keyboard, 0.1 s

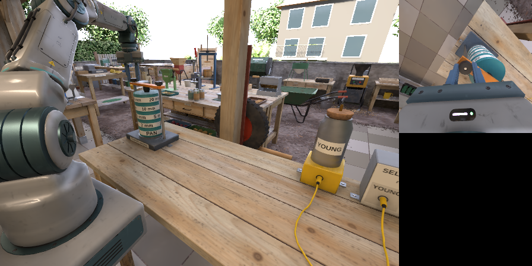R -318 112 917, 0 100 0, 100 0 6, 30. Base. Camera 408, 0 40 92, 100 1 0

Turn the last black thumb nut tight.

> q11 z15
